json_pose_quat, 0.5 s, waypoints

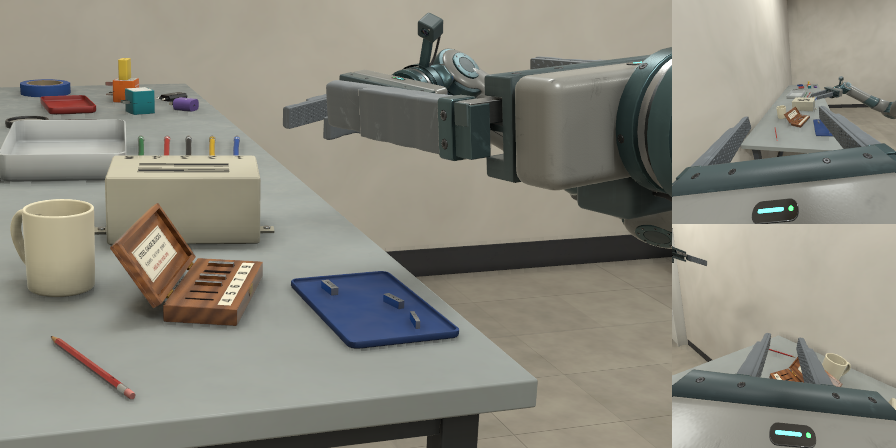R 486 -509 203, 85 53 -6, 53 -85 6, 49. L 580 80 331, 20 -98 -7, -98 -20 5, 128. Camera 835 662 429, -30 -92 -27, -95 30 3
{"right": {"position": [0.486, -0.509, 0.203], "rotation": [0.168, -0.694, -0.221, -0.664], "gripper": 0.049}, "left": {"position": [0.580, 0.080, 0.331], "rotation": [0.445, 0.579, -0.449, 0.515], "gripper": 0.128}}

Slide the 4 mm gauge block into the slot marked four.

{"right": {"position": [0.586, -0.516, 0.125], "rotation": [0.194, -0.793, -0.380, -0.434], "gripper": 0.040}, "left": {"position": [0.580, 0.081, 0.331], "rotation": [0.446, 0.578, -0.449, 0.516]}}
